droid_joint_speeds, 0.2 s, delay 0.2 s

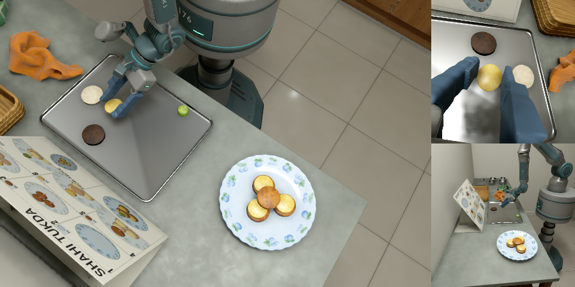R joints -13 48 138 -148 49 -3, 509 9 873, 64 -26 -72, -28 -95 9, 41. Torso joints 262. Camera 761 487 1745, -36 -19 -91, -63 77 8

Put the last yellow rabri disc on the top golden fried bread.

[-0.38, -0.16, 0.06, 0.06, -0.09, -0.08, 0.55, 0.000]
